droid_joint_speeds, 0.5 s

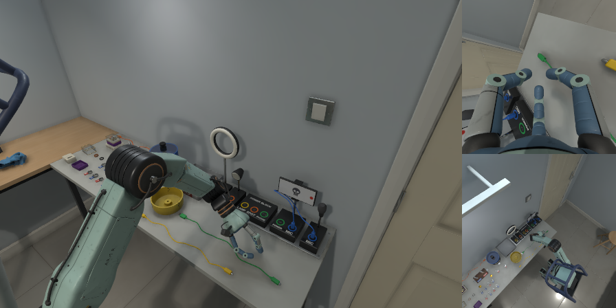R joints -1 27 101 -59 66 -44, 454 -188 84, -9 -78 -62, 8 61 -79, 28, tips 0 -22 147, 19 11 146, -19 11 147. Torso joints 177. Base. Camera -34 -437 818, 68 49 -54, 58 -82 -1

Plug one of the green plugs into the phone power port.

[0.00, 0.01, 0.04, -0.03, -0.03, 0.04, 0.80, 0.000, 0.000, 0.000, 0.000, 0.000, 0.000, 0.000, 0.000, 0.000, 0.000, 0.000, 0.000, 0.000]
